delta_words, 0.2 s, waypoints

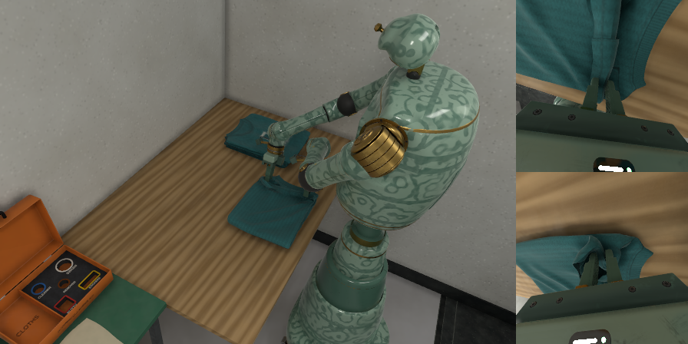R 112 1160 1281, -14 96 -26, 44 29 85, 14. L 267 1155 1196, -9 98 -16, 45 18 88, 14. Base. Camera 1203, 4 66 75, 100 -6 0

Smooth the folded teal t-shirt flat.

R up 1 near 1 tipaway 0 open 10 L right 0 open 10 B500500500
